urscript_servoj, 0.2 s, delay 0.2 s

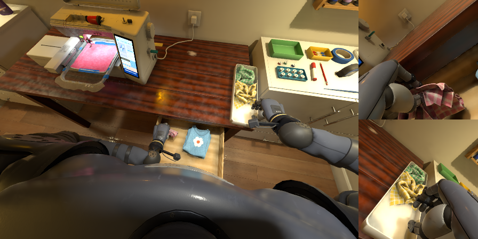R joints 56 80 -90 141 1 -61 89, 429 -271 317, 29 0 -96, 96 0 29, 24, tips 15 27 125, 21 66 125, 4 66 125, -12 67 122, -27 69 109. L joints 15 42 -92 118 -49 -82 101, 332 121 142, 43 0 -90, -90 0 -43, 0, tips 16 -40 125, 21 -54 127, 6 -52 126, -13 -47 122, -27 -48 110. Torso joints 658. Base. Camera 109 11 802, 41 8 -91, 19 -98 0
servoj([0.9705, 1.3972, -1.5774, 2.4565, 0.0257, -1.0609, 1.5615]) # right
rq_move(191) # right
set_thumb([0.015, 0.027, 0.125]) # right
set_index([0.021, 0.066, 0.125]) # right
set_middle([0.004, 0.066, 0.125]) # right
set_ring([-0.012, 0.067, 0.122]) # right
set_little([-0.027, 0.069, 0.109]) # right
servoj([0.2669, 0.7361, -1.6009, 2.0670, -0.8596, -1.4294, 1.7646]) # left
rq_move(255) # left
set_thumb([0.016, -0.040, 0.125]) # left
set_index([0.021, -0.054, 0.127]) # left
set_middle([0.006, -0.052, 0.126]) # left
set_ring([-0.013, -0.047, 0.122]) # left
set_little([-0.027, -0.048, 0.110]) # left
set_torso([0.658])
set_base([0.000, 0.000, 0.0000])

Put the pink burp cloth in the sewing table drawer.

servoj([0.9695, 1.3971, -1.5780, 2.4562, 0.0237, -1.0608, 1.5626]) # right
rq_move(190) # right
servoj([0.3065, 0.6896, -1.5974, 1.9719, -0.8603, -1.3957, 1.8009]) # left
set_thumb([0.021, -0.079, 0.103]) # left
set_index([0.019, -0.028, 0.114]) # left
set_middle([0.005, -0.039, 0.119]) # left
set_ring([-0.013, -0.048, 0.122]) # left
set_base([0.000, 0.000, -0.0003])
